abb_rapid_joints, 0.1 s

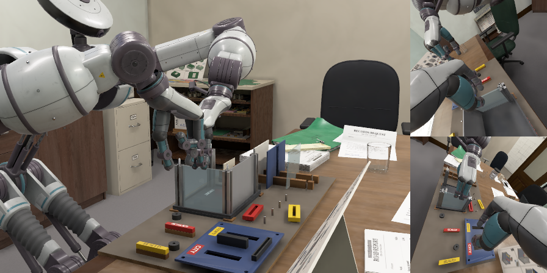R joints 108 67 -54 105 104 -77 -25, 702 -315 965, -1 0 -100, 47 88 -1, 17, tips 22 32 153, 23 84 155, 9 54 92. L joints 147 29 -110 108 116 -38 -20, 655 -114 906, 2 -4 -100, -6 100 -4, 18, tips 21 -38 153, 34 -77 155, 9 -77 155. Torso joints 275. Base. Camera 1177 -1154 1223, -43 88 -21, 90 44 -1
T_ROB_R: MoveAbsJ [108.1,66.8,-53.8,105.2,103.9,-77.4,-25.0], vmax, fine, tool0;
T_ROB_R: g_MoveTo 16.7;
T_ROB_R: Set_thumb [21.8,31.9,153.1];
T_ROB_R: Set_index [22.8,83.7,154.9];
T_ROB_R: Set_middle [8.9,54.3,92.4];
T_ROB_L: MoveAbsJ [146.6,29.3,-109.6,107.8,116.5,-37.8,-20.3], vmax, fine, tool0;
T_ROB_L: g_MoveTo 18.3;
T_ROB_L: Set_thumb [21.2,-38.4,153.3];
T_ROB_L: Set_index [33.7,-76.8,154.8];
T_ROB_L: Set_middle [9.0,-77.4,154.5];
Set_torso [275.0];
Set_base [0.0,0.0,0.0];

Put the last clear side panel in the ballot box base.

T_ROB_R: MoveAbsJ [108.2,66.7,-53.8,105.3,103.8,-77.4,-24.8], vmax, fine, tool0;
T_ROB_R: g_MoveTo 16.9;
T_ROB_R: Set_thumb [21.7,31.6,153.1];
T_ROB_R: Set_index [23.2,83.7,154.9];
T_ROB_R: Set_middle [8.9,54.5,92.4];
T_ROB_L: MoveAbsJ [151.3,31.3,-111.8,109.3,115.5,-36.7,-13.4], vmax, fine, tool0;
T_ROB_L: Set_thumb [21.2,-38.6,153.3];
T_ROB_L: Set_index [33.7,-76.9,154.8];
T_ROB_L: Set_middle [8.9,-77.6,154.5];
Set_base [-0.1,0.0,0.0];
